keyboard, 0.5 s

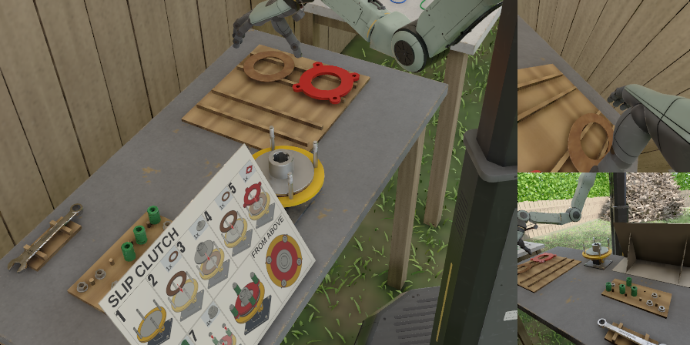R -45 1061 1581, -3 100 2, -94 -3 35, 115, tips 19 -28 138, 27 141 139, 5 141 140, -16 142 135. Base. Camera 1149, -4 69 72, 100 6 0

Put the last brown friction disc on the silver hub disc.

> f19 w11 k2 e5 l1
